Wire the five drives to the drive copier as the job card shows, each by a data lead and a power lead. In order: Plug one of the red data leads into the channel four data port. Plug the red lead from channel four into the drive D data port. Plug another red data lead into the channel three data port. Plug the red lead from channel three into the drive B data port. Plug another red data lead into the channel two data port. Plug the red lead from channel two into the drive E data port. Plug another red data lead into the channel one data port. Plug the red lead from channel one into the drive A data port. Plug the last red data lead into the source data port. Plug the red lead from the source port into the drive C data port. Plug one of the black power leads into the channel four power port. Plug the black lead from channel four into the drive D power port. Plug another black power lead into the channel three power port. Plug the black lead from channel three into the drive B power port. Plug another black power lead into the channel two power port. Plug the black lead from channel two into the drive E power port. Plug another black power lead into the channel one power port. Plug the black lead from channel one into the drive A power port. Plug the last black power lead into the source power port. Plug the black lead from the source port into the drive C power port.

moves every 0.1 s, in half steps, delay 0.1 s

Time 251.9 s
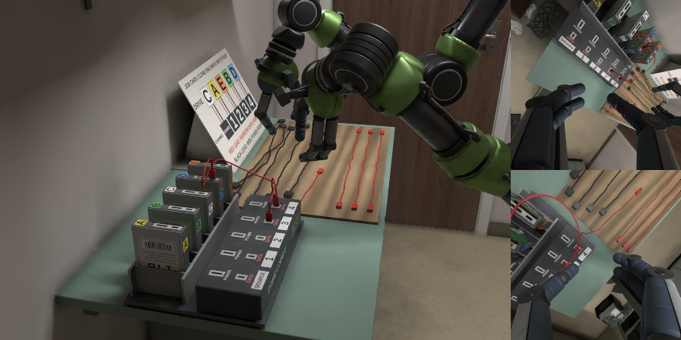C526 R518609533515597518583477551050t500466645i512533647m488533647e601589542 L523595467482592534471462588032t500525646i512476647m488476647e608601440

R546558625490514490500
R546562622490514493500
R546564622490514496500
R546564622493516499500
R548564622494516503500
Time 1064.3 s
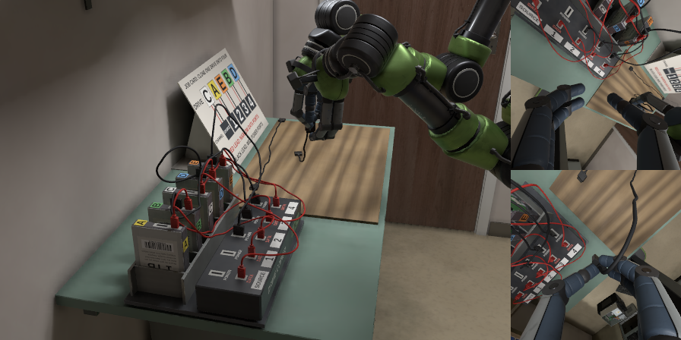C526 R531613534503600508582493557003t500498642i512512643m488524646e618595565 L528598492482592534471462588032t500525645i512476646m488476647e615603468

B500561499
B500558500
B500554500
B500549500
B500545499
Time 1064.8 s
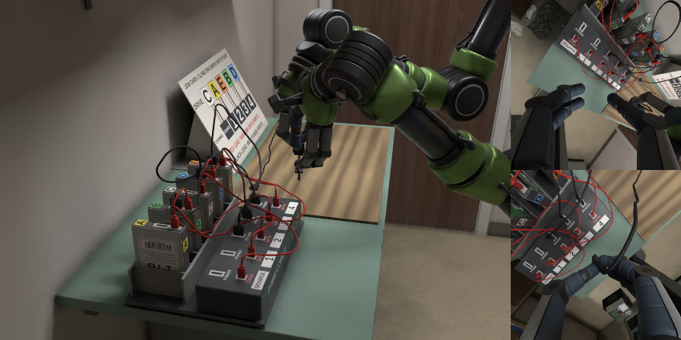C526 R522613504503600508582493557003t500498642i512512643m488524646e610595534 L520598462482592534471462588032t500525645i512476646m488476647e606603438

B500540499
B500534500
B500527500
B500521500
B500515500
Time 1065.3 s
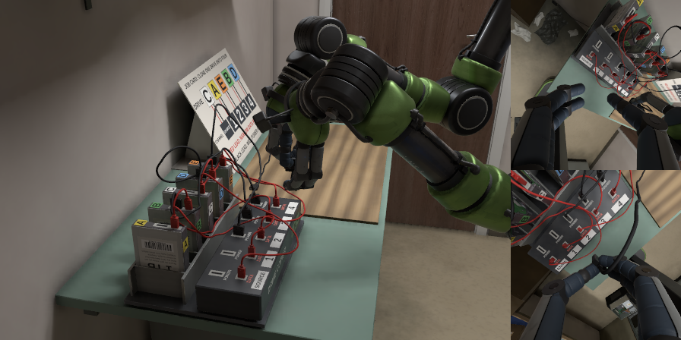C526 R517613486503600508582493556003t500498642i512512643m488524646e604595515 L515598445482592534472462588032t500525645i512476646m488476647e601603418

B500508500
hold
hold
hold
hold
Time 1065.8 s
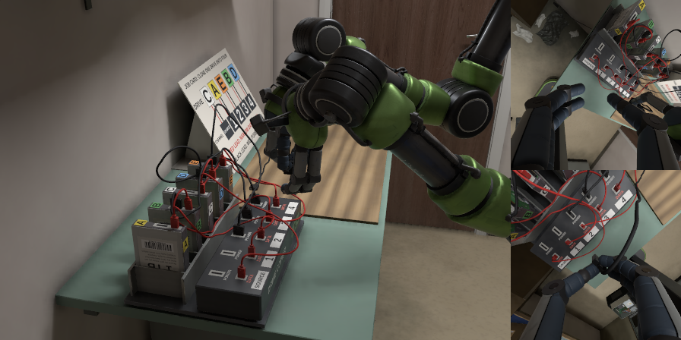C526 R516613484503600508582493557003t500498642i512512643m488524646e603596511 L514598442482592534472462588032t500525645i512476646m488476647e599603414

hold
R466484489499498496500
R430468483497498489500
R396458477496498485500
R385462475494496483500
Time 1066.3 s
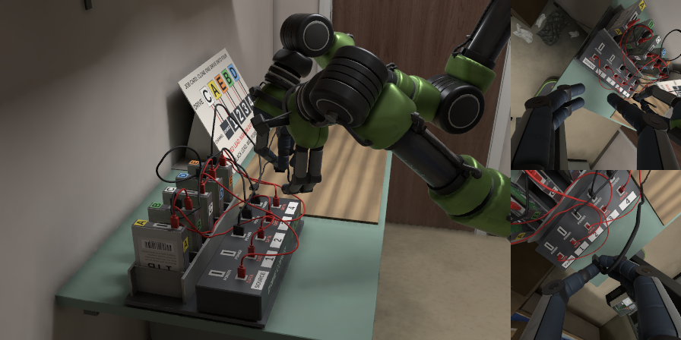C526 R510610482506600507581491557003t500498642i512512643m488524646e598593510 L514598442482592534472462588032t500525645i512476646m488476647e599603414

R391488477494498483500
R405522483494498486500
R429568490497500489500
R449602495497502492500
R469628500
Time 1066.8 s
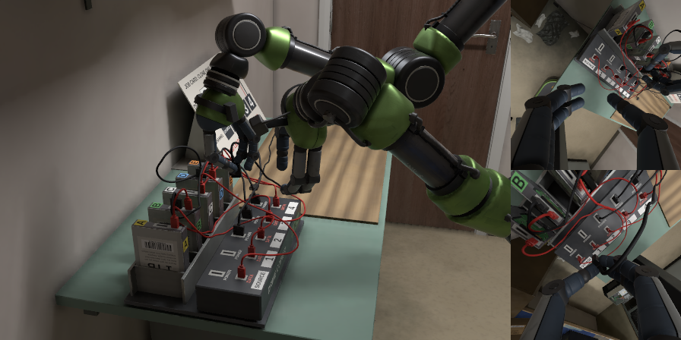C526 R489615478519598504579482558003t500498642i512512643m488524646e575576506 L514598442482592534472462588032t500525645i512476646m488476647e600603414

R482638502
R493636504
R500628503
R504608504
R506586503
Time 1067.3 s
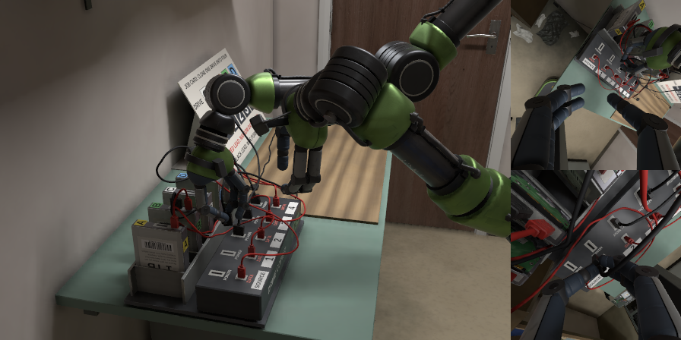C526 R486639478520598504579482558003t500498642i512512643m488524646e573575506 L514598442482592534472462588032t500525645i512476646m488476647e600603414

R506554503
hold
hold
hold
hold
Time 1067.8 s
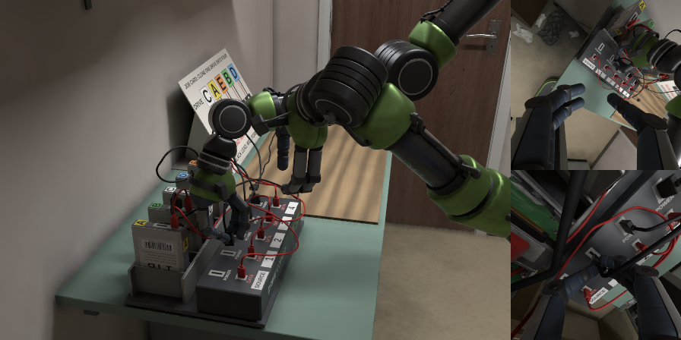C526 R486648478519598503580482558003t500498642i512512643m488524646e573574506 L514598442482592534472462588032t500525645i512476646m488476647e600603414

hold
R501502499
R501508499
R500510497
R499512499
R501512499
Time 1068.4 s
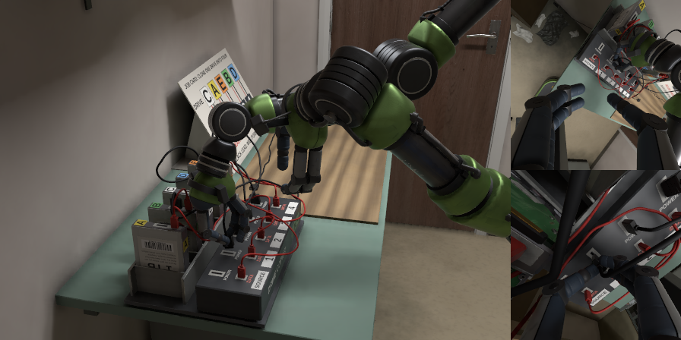C526 R486650477519598504580482558003t500498642i512512643m488524646e572573505 L514598442482592534472462588032t500525645i512476646m488476647e599603414

R501512499
R503512500
R503508500
hold
R504504501
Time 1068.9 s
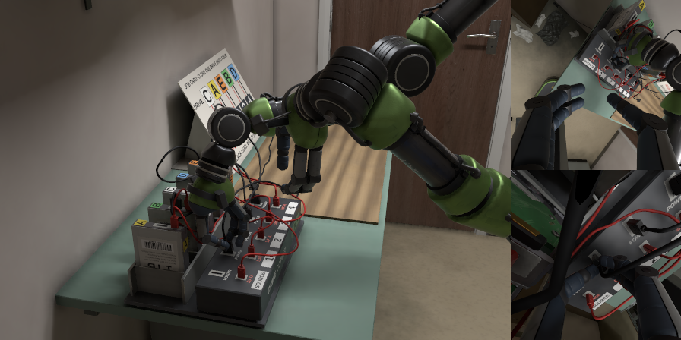C526 R485652477519598504580482558003t500498642i512512643m488524646e571572505 L514598442482592534472462588032t500525645i512476646m488476647e599603414

hold
hold
hold
R501500501
hold
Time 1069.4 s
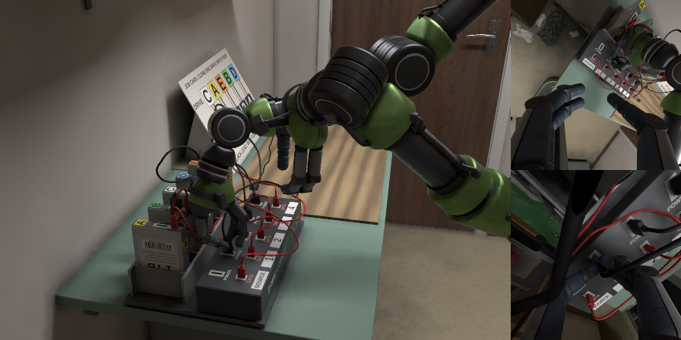C526 R485652477519598504580482558003t500498642i512512643m488524646e570572505 L514598442482592534472462588032t500525645i512476646m488476647e599603414

R500498503
R500498503
R499498504
R497500503499500501500
hold
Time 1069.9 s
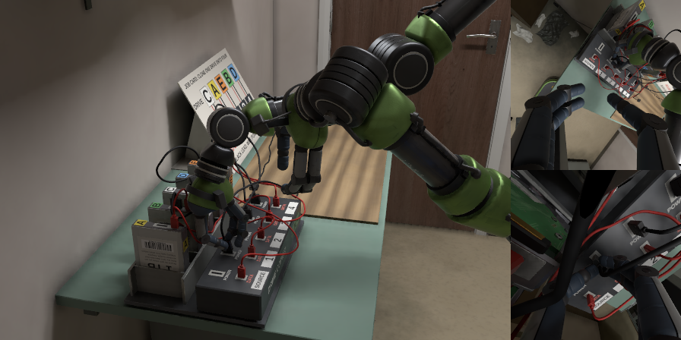C526 R485652477519598504580482558003t500498642i512512643m488524646e569571505 L514598442482592534472462588032t500525645i512476646m488476647e599603414

R501502501
R503504503
R504506501500500503500
R506510500502500510500
R511512500504500518500
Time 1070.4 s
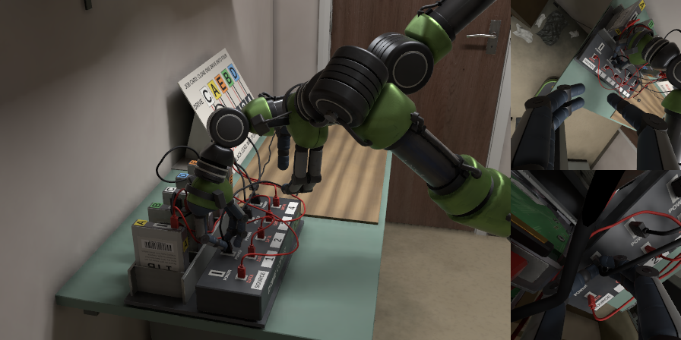C526 R485652477518598503580483558002t500499642i512513643m488524646e569571505 L514598442482592534472462588032t500525645i512476646m488476647e599603414

R516514498509500528500
R518516498510500532500
R517518500507500527500
R514522500
R508524500
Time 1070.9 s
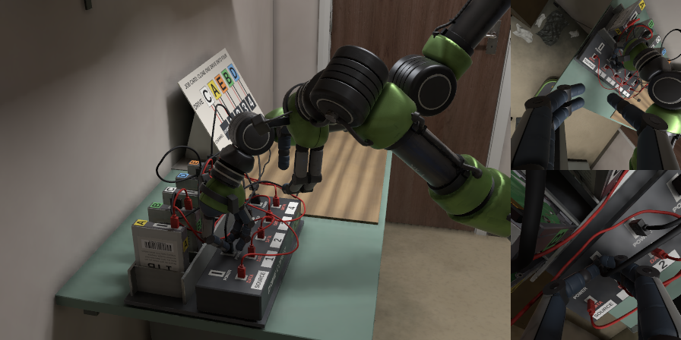C526 R486653477501600508582495557002t500499642i512513643m488524646e581582505 L514598442482592534472462588032t500525645i512476646m488476647e599603414

R507528501500500500500
R507528501499500496500
R509530503496500490500
R509524503496500485500
R509526503496500482500
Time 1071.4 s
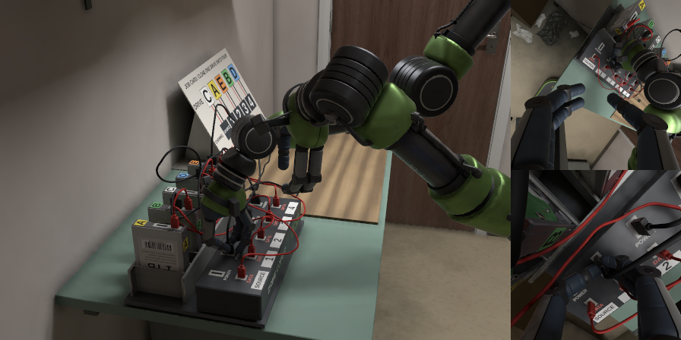C526 R486654477501600508582495557001t500501640i512514642m488524646e582582505 L514598442482592534472462588032t500525645i512476646m488476647e599603414

R509524503496500485500
hold
R511524503
hold
hold
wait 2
